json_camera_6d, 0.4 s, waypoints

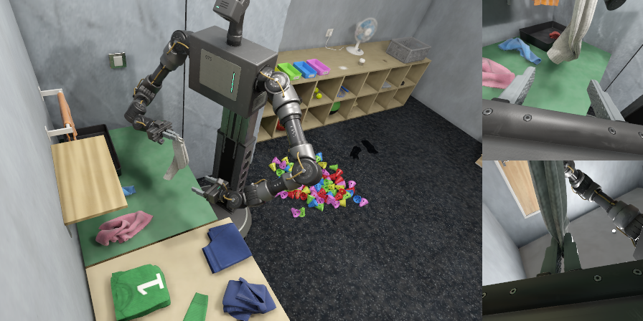R -283 -101 1320, 82 33 -46, 57 -51 64, 6. L -181 106 1379, -82 -29 49, 57 -51 65, 80. Base. Camera 2058, 15 -71 -69
{"right": {"position": [-0.283, -0.101, 1.320], "rotation": [0.021, 0.792, 0.610, 0.569, -0.511, 0.644], "gripper": 0.006}, "left": {"position": [-0.181, 0.106, 1.379], "rotation": [-0.061, -0.811, -0.582, 0.571, -0.507, 0.646], "gripper": 0.080}, "base": [0.000, 0.000, 0.000]}

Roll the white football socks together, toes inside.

{"right": {"position": [-0.283, -0.101, 1.320], "rotation": [0.021, 0.792, 0.610, 0.568, -0.512, 0.644], "gripper": 0.000}, "left": {"position": [-0.196, 0.100, 1.399], "rotation": [0.005, -0.780, -0.626, 0.482, -0.547, 0.685], "gripper": 0.083}, "base": [0.000, 0.000, 0.000]}
